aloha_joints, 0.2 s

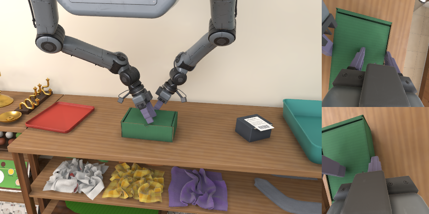R joints 45 12 -91 47 -41 5 27, 437 -9 933, -7 50 -86, 100 0 -8, 0. L joints 28 23 -77 80 -43 -23 27, 309 -15 958, -7 -47 -88, -100 0 8, 59. Torso joints 756. Base. Camera -789 -244 1544, 89 15 -43, 17 -98 1
[0.497, 0.408, -1.338, 1.398, -0.756, -0.394, 0.476, 0.63, 0.791, 0.207, -1.589, 0.828, -0.715, 0.093, 0.470, 0.00, 0.756, 0.000, 0.000, 0.000]

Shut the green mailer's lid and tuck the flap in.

[0.501, 0.410, -1.334, 1.401, -0.771, -0.392, 0.486, 0.64, 0.810, 0.229, -1.579, 0.852, -0.739, 0.095, 0.476, 0.00, 0.756, 0.000, 0.000, 0.000]
